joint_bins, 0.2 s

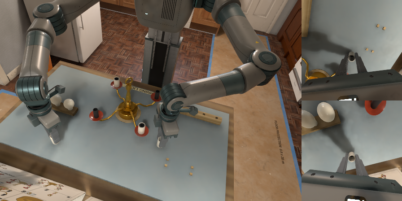R joints 80 19 -88 49 -96 82 54, 791 -207 46, 0 1 -100, 41 91 1, 27. L joints 79 34 -91 89 -99 82 -5, 656 192 46, 0 0 -100, 88 48 0, 26. Torso joints 790. Base. Camera 1111 212 757, -67 -13 -73, -30 95 10

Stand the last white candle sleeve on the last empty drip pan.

130 129 128 131 129 130 122 41 130 129 129 130 130 130 124 41 128 128 128 128
